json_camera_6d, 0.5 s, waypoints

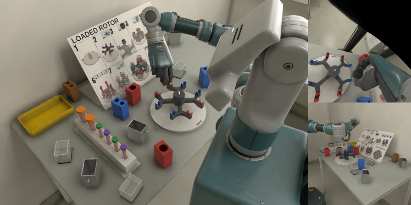R 38 -93 933, 1 70 71, 31 67 -67, 26, tips 15 27 124, 24 68 125, 6 67 125, -10 43 56, -22 41 51. Base. Camera 1583, -1 -71 -71
{"arm": {"position": [0.038, -0.093, 0.933], "rotation": [0.950, -0.228, 0.215, 0.314, 0.673, -0.670], "gripper": 0.026, "thumb": [0.015, 0.027, 0.124], "index": [0.024, 0.068, 0.125], "middle": [0.006, 0.067, 0.125], "ring": [-0.010, 0.043, 0.056], "little": [-0.022, 0.041, 0.051]}, "base": [0.000, 0.000, 0.000]}

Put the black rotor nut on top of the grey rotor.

{"arm": {"position": [0.102, -0.072, 0.979], "rotation": [0.863, -0.370, 0.345, 0.506, 0.604, -0.616], "gripper": 0.012, "thumb": [0.016, 0.047, 0.118], "index": [0.023, 0.058, 0.122], "middle": [0.006, 0.057, 0.121], "ring": [-0.010, 0.043, 0.056], "little": [-0.021, 0.041, 0.052]}, "base": [0.000, -0.001, -0.001]}
